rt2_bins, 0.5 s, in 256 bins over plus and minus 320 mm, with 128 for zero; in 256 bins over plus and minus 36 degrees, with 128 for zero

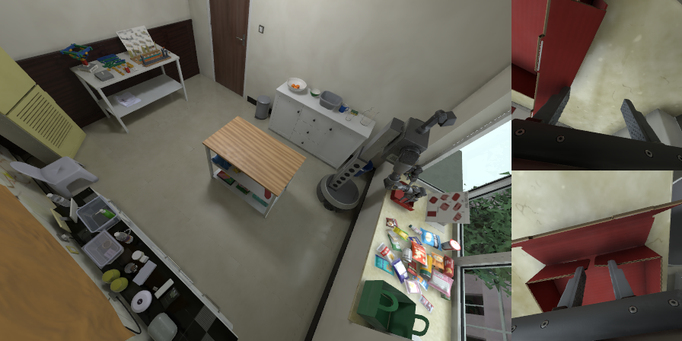R 477 -75 683, 1 0 -100, -100 -2 -1, 36. L 476 204 705, 35 0 -94, -28 95 -11, 80. Base. Camera -523 -1715 2180, -24 50 -83, 80 59 12

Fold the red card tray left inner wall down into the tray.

0 128 128 128 128 128 128 164 128 107 125 104 108 179 147 128 128 128
